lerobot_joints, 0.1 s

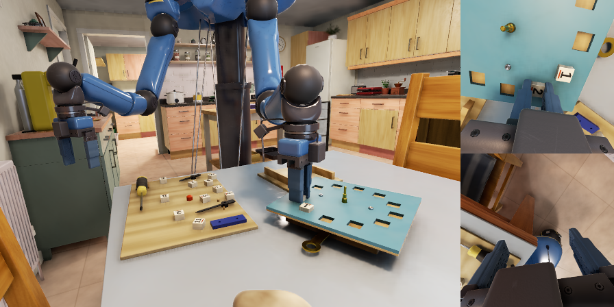R joints -8 28 83 0 -111 7, 589 -149 103, 0 0 -100, 0 -100 0, 94. L joints 26 21 86 0 -106 45, 508 428 53, 0 1 -100, 95 -32 0, 20. Torso joints 655. Base. Camera 1005 506 267, -88 -42 -24, -42 91 -5
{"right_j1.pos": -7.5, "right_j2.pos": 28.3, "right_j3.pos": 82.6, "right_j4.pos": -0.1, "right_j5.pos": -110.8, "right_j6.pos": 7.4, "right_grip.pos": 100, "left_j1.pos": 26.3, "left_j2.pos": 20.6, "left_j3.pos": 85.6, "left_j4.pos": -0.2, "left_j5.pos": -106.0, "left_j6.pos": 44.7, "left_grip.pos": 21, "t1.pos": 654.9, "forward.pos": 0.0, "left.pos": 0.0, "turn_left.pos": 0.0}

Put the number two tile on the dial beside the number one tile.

{"right_j1.pos": -7.6, "right_j2.pos": 28.4, "right_j3.pos": 82.7, "right_j4.pos": -0.1, "right_j5.pos": -111.0, "right_j6.pos": 7.4, "right_grip.pos": 100, "left_j1.pos": 26.3, "left_j2.pos": 20.3, "left_j3.pos": 86.2, "left_j4.pos": -0.3, "left_j5.pos": -106.2, "left_j6.pos": 45.2, "left_grip.pos": 33, "t1.pos": 654.3, "forward.pos": 0.0, "left.pos": 0.0, "turn_left.pos": 0.0}
